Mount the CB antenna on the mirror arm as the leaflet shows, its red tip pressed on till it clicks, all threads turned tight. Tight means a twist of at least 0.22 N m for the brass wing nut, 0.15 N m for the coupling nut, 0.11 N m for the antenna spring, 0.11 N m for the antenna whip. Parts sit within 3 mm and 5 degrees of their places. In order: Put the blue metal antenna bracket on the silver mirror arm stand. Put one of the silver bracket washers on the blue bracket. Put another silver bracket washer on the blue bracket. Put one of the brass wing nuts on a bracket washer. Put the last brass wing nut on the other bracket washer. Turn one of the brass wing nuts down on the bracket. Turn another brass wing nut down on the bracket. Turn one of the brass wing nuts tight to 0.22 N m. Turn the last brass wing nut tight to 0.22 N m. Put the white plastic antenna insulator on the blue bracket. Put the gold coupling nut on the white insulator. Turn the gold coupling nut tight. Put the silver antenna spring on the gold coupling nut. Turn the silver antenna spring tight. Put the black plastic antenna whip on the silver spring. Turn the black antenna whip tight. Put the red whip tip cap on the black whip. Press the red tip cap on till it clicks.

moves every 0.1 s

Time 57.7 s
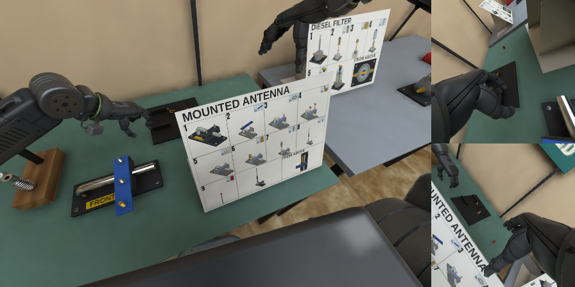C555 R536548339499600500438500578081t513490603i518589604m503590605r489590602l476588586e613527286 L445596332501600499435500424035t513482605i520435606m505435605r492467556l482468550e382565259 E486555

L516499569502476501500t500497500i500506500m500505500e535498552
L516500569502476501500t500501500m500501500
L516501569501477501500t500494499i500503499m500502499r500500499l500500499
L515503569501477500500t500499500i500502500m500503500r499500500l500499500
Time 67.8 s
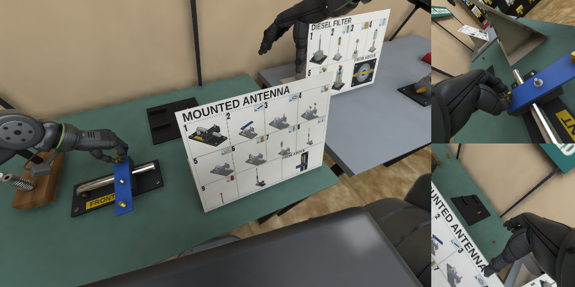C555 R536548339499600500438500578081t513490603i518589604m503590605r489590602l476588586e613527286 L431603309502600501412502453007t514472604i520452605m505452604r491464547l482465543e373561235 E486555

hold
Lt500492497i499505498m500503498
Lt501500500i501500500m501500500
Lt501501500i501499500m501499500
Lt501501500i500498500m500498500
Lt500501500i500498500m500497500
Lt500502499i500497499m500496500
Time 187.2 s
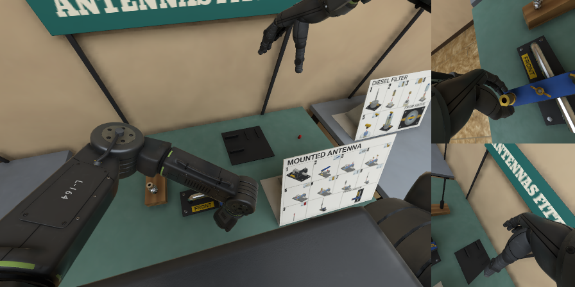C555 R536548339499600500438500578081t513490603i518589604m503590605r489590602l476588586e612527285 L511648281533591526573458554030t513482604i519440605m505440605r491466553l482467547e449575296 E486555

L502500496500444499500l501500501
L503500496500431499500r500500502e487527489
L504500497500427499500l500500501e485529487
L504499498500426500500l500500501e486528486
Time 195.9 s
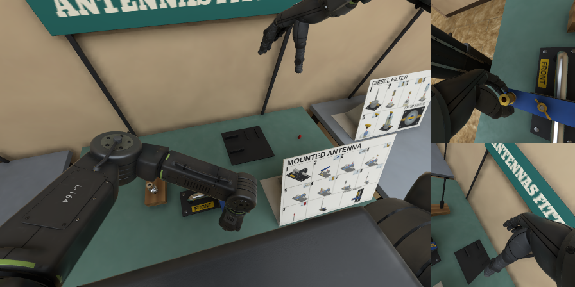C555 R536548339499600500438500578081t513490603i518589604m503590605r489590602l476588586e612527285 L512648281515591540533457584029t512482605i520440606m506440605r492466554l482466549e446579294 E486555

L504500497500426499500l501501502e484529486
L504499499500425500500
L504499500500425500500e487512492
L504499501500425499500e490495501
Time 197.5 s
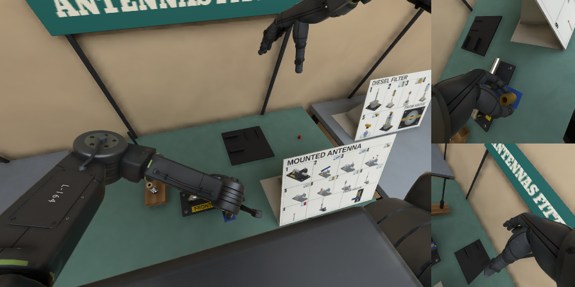C555 R536548339499600500438500578081t513490603i518589604m503590605r489590602l476588586e612527285 L512649282495591458489458410029t512482605i520440606m506440605r492466555l482467550e439578294 E486555

L494499498501425500500e521479509
L495499497501425500500e525474510
L495500497501425501500e524477508
L496500497500438501500e519484505
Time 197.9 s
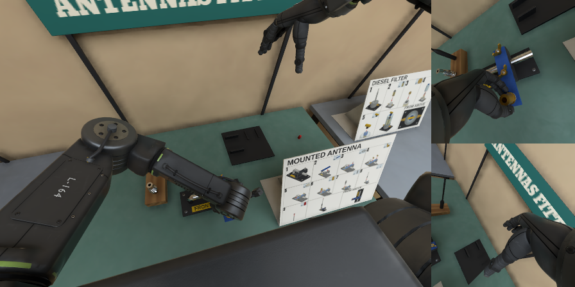C555 R536548339499600500438500578081t513490603i518589604m503590605r489590602l476588586e612527285 L511649282528591469560458431029t512482605i520440606m506440605r492466555l482467550e445572296 E486555

L497500497500460501500e511491503
L498499498
hold
hold
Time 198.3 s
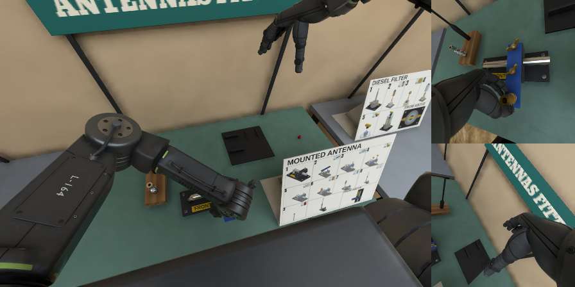C555 R536548339499600500438500578081t513490603i518589604m503590605r489590602l476588586e612527285 L511648282534591477575459448029t512482605i520440606m506440605r492466555l482467550e448569297 E486555

hold
Lt500496500i499504500m500502501
Lt500494500i499506500m500504501
Lt500494500i500506500m500505500
Lt500499500i500506500m500506500
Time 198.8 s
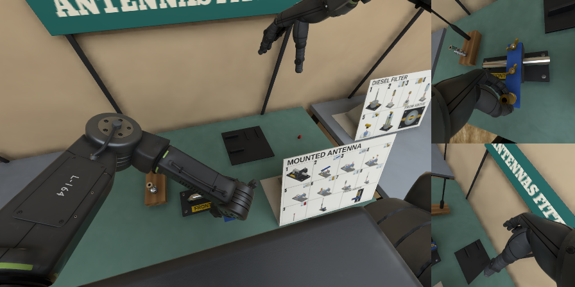C555 R536548339499600500438500578081t513490603i518589604m503590605r489590602l476588586e612527285 L511648282534591477575459448022t512479605i520445606m506444606r492466555l482467550e448569297 E486555

Lt501497499i500502499m500502499
Lt501486496i499506498m499505498r500500499l500500499
Lt503473491i498511496m499510495r500500497l500500498
Lt504467486i498514495m499513494
Lt504469487l501500498
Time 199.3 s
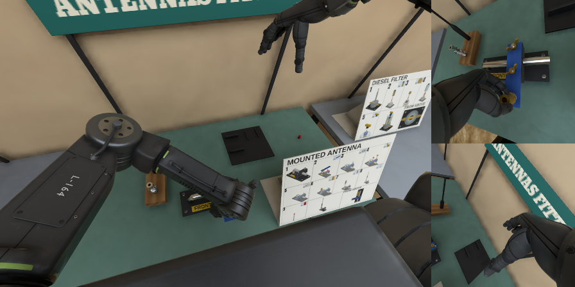C555 R536548339499600500438500578081t513490603i518589604m503590605r489590602l476588586e612527286 L511648282534591477575459448017t512477605i520448605m505447605r492466553l482467549e448569297 E486555

Lt504469486i498515494m500514493r500500498l501500498
L498500500500499499500t504470487r500500498
Lr500500498l500500498
L499499500499504499500r500500498l500500498
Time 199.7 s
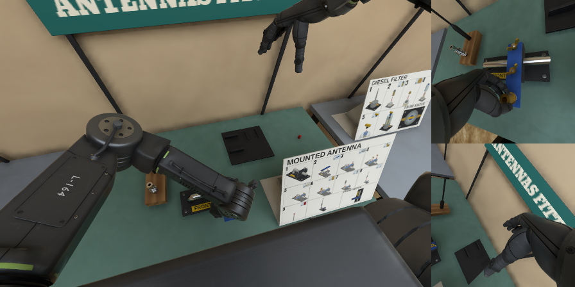C555 R536548339499600500438500578081t513490603i518589604m503590605r489590602l476588586e612527286 L511649282534591477575459448017t512477605i521448605m505447605r492466551l483467547e449569297 E486555

L500499501499524499500e493503499
L502499502499547499500i497514495m499514494r500500498l500500498e486509497
L503499503499564499500e480518494
L504499502500572499500e476523492
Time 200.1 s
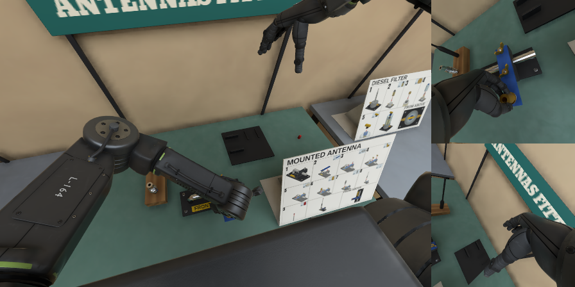C555 R536548339499600500437500578081t513490603i518589604m503590605r489590602l476588586e612527286 L512649282522591465549459423017t512476604i521448605m505447605r492467549l482467544e446572297 E486555

L505500501500574499500r499499499l500499499e476527489
L505500500500575499500e481517492
L505500498499575499500e487507496
L505500497499575500500e493497501
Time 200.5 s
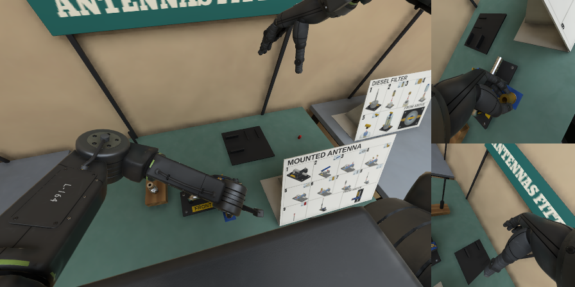C555 R536548339499600500438500578081t513490603i518589604m503590605r489590602l476588586e613527285 L513649282488591460475459412017t512476604i521448605m505447605r491466548l482466544e440578294 E486555

L504500496499575500500t505470487r500499499l500499499e496496501
L503500495499575500500e497502499
L502500494499575500500e498506497
L501500493499575500500e500511496
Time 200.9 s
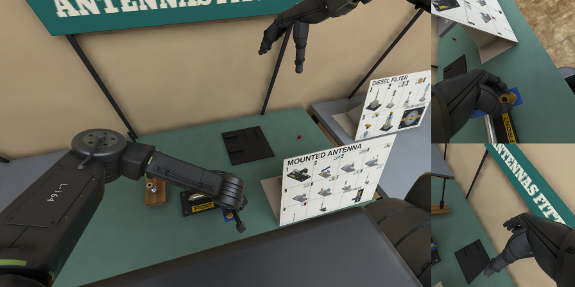C555 R536548339499600500438500578081t513490603i518589604m503590605r489590602l476588586e613527285 L513649282462591482418458460017t512477605i521448605m505447605r492465547l482465543e439578294 E486555

L500500493499575501500e503512496
L499500493500575501500e505515494
L497500493500575501500e506517493
L496500493500575501500e507522490
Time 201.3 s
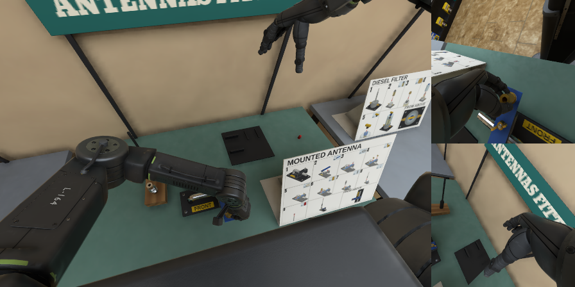C555 R536548339499600500438500578081t513490603i518589604m503590605r489590602l476588586e612527285 L513649281462591517416458535017t513476605i521448605m505447605r492465547l482465543e439582292 E486555

L495500494500575501500e508524489
L494500495500576501500e510515493
L493500496501576501500e513500501
L493500497501576502500
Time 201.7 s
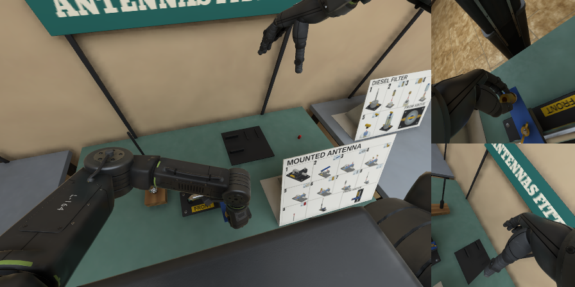C555 R536548339499600500438500578081t513490603i518589604m503590605r489590602l476588586e612527285 L512649281488591539471459586017t512476605i521448605m505447605r492465547l482465543e441587290 E486555

L493500498501575502500
L493500500501575501500e517472514
L493500501501575501500e516469514
L493500502501571500500
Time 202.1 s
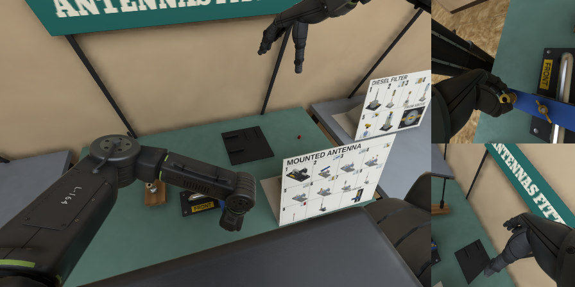C555 R536548339499600500438500578081t513490603i518589604m503590605r489590602l476588586e612527285 L512649281521591536546459579017t513477605i521448605m505447605r492465547l482465543e446580294 E486555

L495500502501551500500
L496499501501529500500
hold
hold
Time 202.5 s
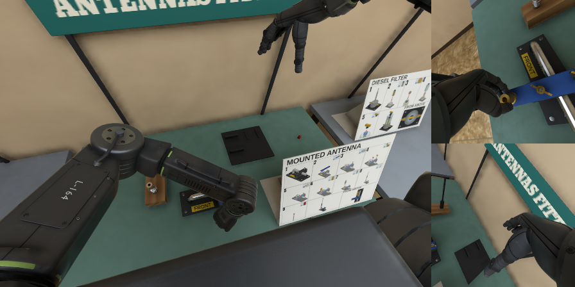C555 R535548339499600500438500578081t513490603i518589604m503590605r489590602l476588586e612527286 L511649281534591522576459551016t513477605i521448605m505447605r492465547l482465543e448575296 E486555

Lt504471488m500512494r500499500
hold
Lt502484495i498507497m500506497
Lt500499500i500499500m499500500r500501500
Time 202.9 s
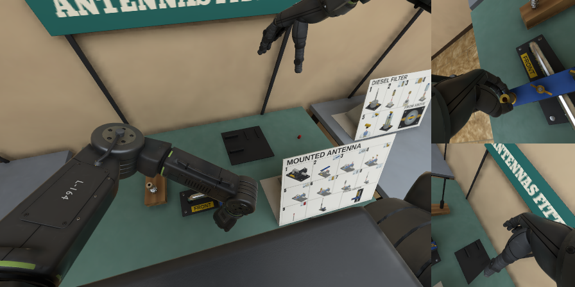C555 R535548339499600500438500578081t513490603i518589604m503590605r489590602l476588586e612527286 L511649281534591522577459550017t513477605i521448605m505447605r492464547l482465543e448575296 E486555

Lt500501500m500499500r500501500
Lt500501500i500498500m500498500
Lt501501499i500498500m500497500
Lt501501499i500497500m500496500
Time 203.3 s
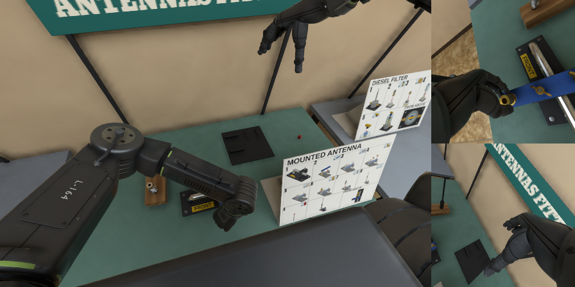C555 R536548339499600500438500578081t513490603i518589604m503590605r489590602l476588586e612527285 L511649281535591523576459550022t511481605i521446605m505446605r492465547l482465543e448575295 E486555

Lt501503499i500494500m500495500r500500502l500500502
Lt501502500r500501503l500501503
L500500499t501501500i499496500m500497500l500502505
Lt500499500r500501505l500501503
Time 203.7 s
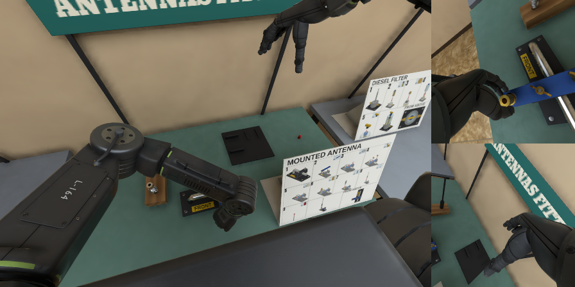C555 R536548339499600500438500578081t513490603i518589604m503590605r489590602l476588586e612527285 L511649281535591523576458550030t513483604i521441605m505441605r492466550l482466546e448575296 E486555

L500501498501487500500
L501503497501465500500l501500501
L503504496501444500500r500500502l501500501
L504503496500431500500r500500502e488529488
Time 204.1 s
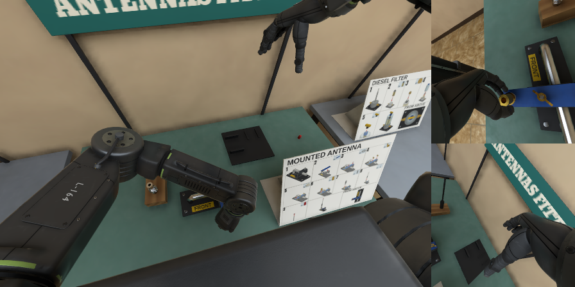C555 R536548339499600500438500578081t513490603i518589604m503590605r489590602l476588586e612527285 L512649281526591533558458570029t512482604i520440605m505440605r492466554l482467548e447578294 E486555

L504501497500427499500l500500501e485532485
L504500497500425499500l500500501e484532484
L504500499500425499500l500500502e485525486
L504500500500425500500e488510494
